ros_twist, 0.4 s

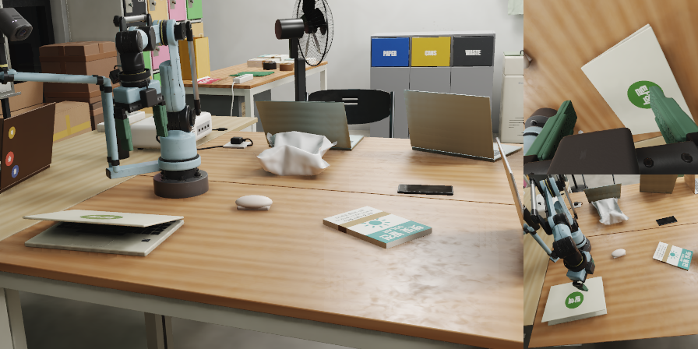R 333 -196 242, -6 9 -99, 40 -91 -11, 94. Camera 1726 -615 543, -86 44 -27, 46 89 -4

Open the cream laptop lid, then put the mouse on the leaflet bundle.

twist: {linear: {x: -0.046, y: -0.175, z: -0.144}, angular: {x: 0.12, y: 0.03, z: 0.46}}
gripper: {position: 0.094}
